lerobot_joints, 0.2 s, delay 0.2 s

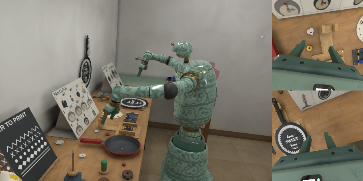R joints 120 72 -92 119 -128 106 19, 504 -346 216, 34 -3 -94, -10 -99 0, 44. L joints 110 68 -107 82 -102 70 -29, 593 455 84, 32 -13 -94, -38 -93 1, 80. Torso joints 225. Base. Camera 308 1622 631, 10 -96 -28, -99 -13 8
{"right_j1.pos": 119.7, "right_j2.pos": 72.0, "right_j3.pos": -91.7, "right_j4.pos": 118.8, "right_j5.pos": -128.1, "right_j6.pos": 106.2, "right_j7.pos": 18.9, "right_grip.pos": 40, "left_j1.pos": 109.7, "left_j2.pos": 68.1, "left_j3.pos": -106.8, "left_j4.pos": 82.3, "left_j5.pos": -101.7, "left_j6.pos": 70.3, "left_j7.pos": -29.2, "left_grip.pos": 73, "t1.pos": 225.0, "forward.pos": 0.0, "left.pos": 0.0, "turn_left.pos": 0.0}

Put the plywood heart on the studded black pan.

{"right_j1.pos": 119.8, "right_j2.pos": 72.0, "right_j3.pos": -91.7, "right_j4.pos": 118.8, "right_j5.pos": -128.1, "right_j6.pos": 106.2, "right_j7.pos": 18.9, "right_grip.pos": 40, "left_j1.pos": 103.6, "left_j2.pos": 57.6, "left_j3.pos": -104.5, "left_j4.pos": 59.3, "left_j5.pos": -92.2, "left_j6.pos": 69.9, "left_j7.pos": -45.9, "left_grip.pos": 73, "t1.pos": 225.0, "forward.pos": 0.0, "left.pos": 0.0, "turn_left.pos": 0.0}
